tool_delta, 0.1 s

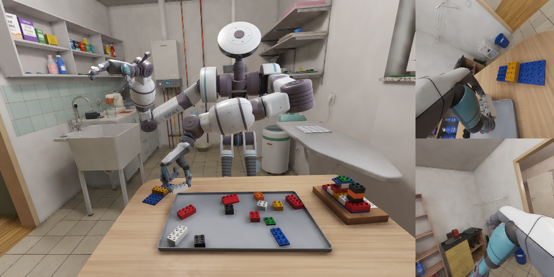R -402 -12 862, 11 54 -84, -85 -39 -36, 119, tips 21 -14 152, 30 130 154, 6 130 155. L -142 405 692, 19 90 -40, 89 2 46, 39, tips 21 -13 153, 22 -90 155, 9 -55 79. Camera 482, -1 29 96, 100 5 0

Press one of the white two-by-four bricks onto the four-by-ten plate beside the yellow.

R500500500t500500500 L512487493508500517485t503465494i505533490m500499499
